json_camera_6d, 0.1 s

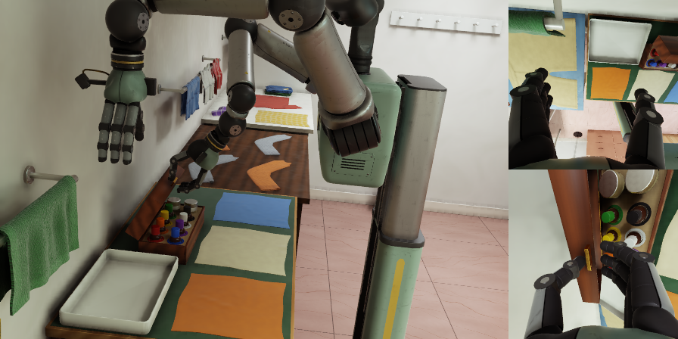R -217 32 1513, -67 68 28, 73 67 14, 22, tips 0 -20 144, 23 19 146, 0 19 146, -23 19 146. L -247 -51 1030, -8 94 33, 9 -32 94, 126, tips 0 76 145, 23 -74 147, 0 -74 147, -23 -74 147. Base. Camera 733, 8 -94 -33
{"right": {"position": [-0.217, 0.032, 1.513], "rotation": [0.092, -0.305, 0.948, 0.732, 0.666, 0.143], "gripper": 0.022, "thumb": [0.000, -0.020, 0.144], "index": [0.023, 0.019, 0.146], "middle": [0.000, 0.019, 0.146], "ring": [-0.023, 0.019, 0.146]}, "left": {"position": [-0.247, -0.051, 1.030], "rotation": [-0.993, -0.103, 0.063, 0.093, -0.323, 0.942], "gripper": 0.126, "thumb": [0.000, 0.076, 0.145], "index": [0.023, -0.074, 0.147], "middle": [0.000, -0.074, 0.147], "ring": [-0.023, -0.074, 0.147]}, "base": [0.000, 0.000, 0.000]}

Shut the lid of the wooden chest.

{"right": {"position": [-0.215, 0.035, 1.514], "rotation": [0.091, -0.306, 0.948, 0.725, 0.673, 0.148], "gripper": 0.022, "thumb": [0.000, -0.020, 0.145], "index": [0.023, 0.019, 0.146], "middle": [0.000, 0.019, 0.146], "ring": [-0.023, 0.018, 0.146]}, "left": {"position": [-0.247, -0.051, 1.030], "rotation": [-0.993, -0.104, 0.062, 0.093, -0.322, 0.942], "gripper": 0.126, "thumb": [0.000, 0.076, 0.145], "index": [0.023, -0.074, 0.147], "middle": [0.000, -0.074, 0.147], "ring": [-0.023, -0.074, 0.147]}, "base": [0.000, 0.000, 0.000]}
